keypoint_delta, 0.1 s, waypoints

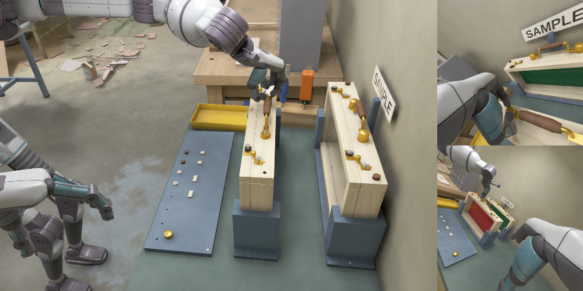R -282 436 360, 27 96 11, 90 -30 33, 119, tips 21 -14 152, 30 130 154, 6 130 155. L 109 510 862, 1 100 0, -81 1 -58, 3, tips 24 -41 133, 27 -76 135, 8 -54 93. Base. Camera 783, -4 62 79, 100 6 0

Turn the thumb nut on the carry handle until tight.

R501501500499501500500501500t500500500 L504507501488500509505500492t500501501i500500500m500499500 B500500500
